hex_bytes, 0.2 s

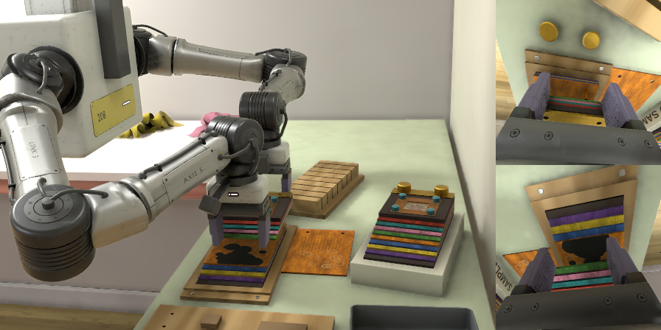R -40 442 982, -1 100 -2, -97 0 23, 70. L 9 444 1190, 0 100 -1, 97 0 -23, 71. Base. Camera 524, -2 30 95, 100 6 0

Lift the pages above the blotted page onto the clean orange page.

7C66ED80080080080041683491E7FB8008008003FF800800800
